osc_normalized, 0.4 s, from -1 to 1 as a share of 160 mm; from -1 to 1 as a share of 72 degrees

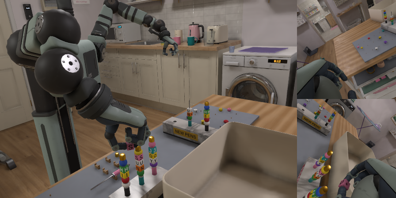R 428 -606 173, 0 5 -100, 92 40 2, 4, tips 15 26 90, 15 49 92, 5 38 53, -9 36 47. L 472 273 218, -15 -31 -94, -91 42 1, 13, tips 14 -21 90, 14 -58 92, 5 -36 62, -8 -34 55. Base. Camera 531 -993 410, -14 94 -32, 99 13 -8

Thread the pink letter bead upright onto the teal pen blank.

[0.256, 0.597, 0.008, 0.001, -0.015, 0.120, 1.00, 0.000, 0.000, 0.000, 0.000, 0.000, 0.000, 0.000, 0.000, 0.000, 0.000, 0.000, 0.000, -0.001, -0.002, 0.001, 0.000, 0.000, 0.000, 0.66, 0.000, 0.000, 0.000, 0.000, 0.000, 0.000, 0.000, 0.000, 0.000, 0.000, 0.000, 0.000, 0.000, 0.000, 0.000]
